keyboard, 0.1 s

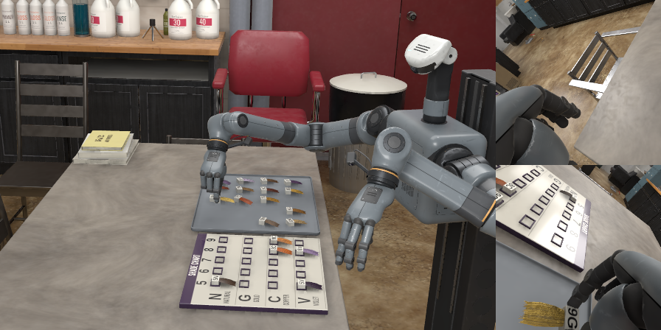R -79 799 1912, -1 100 -3, -25 -4 -97, 10, tips 16 28 123, 25 65 125, 6 44 65, -13 41 57. L 237 631 1242, 0 100 0, 54 0 84, 96, tips 17 13 122, 29 -106 123, 6 -107 125, -18 -107 121. Base. Camera 1633, 1 34 94, 100 -2 0

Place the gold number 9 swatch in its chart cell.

R> d11 r4 s21 x10
